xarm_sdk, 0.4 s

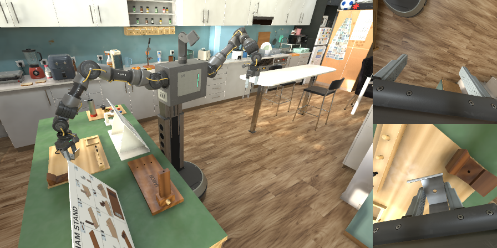R 79 -821 954, 0 -1 -100, 62 -78 1, 40. L 344 453 1190, 0 0 -100, 0 100 0, 110. Base. Camera 1154 -877 1638, -67 56 -48, 64 77 1
right.set_servo_cartesian([78.7, -821.0, 954.1, 179.6, 0.3, 38.4])
right.set_gripper_position(306)
left.set_servo_cartesian([343.7, 453.0, 1190.4, 179.9, 0.0, 180.0])
left.set_gripper_position(850)
base.move(0.0, 0.0, 0.0)

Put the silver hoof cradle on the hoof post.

right.set_servo_cartesian([167.0, -749.9, 1006.6, 179.8, -0.2, 50.5])
right.set_gripper_position(9)
left.set_servo_cartesian([344.1, 454.0, 1189.8, 180.0, 0.0, 180.0])
base.move(-0.2, 0.0, 0.0)
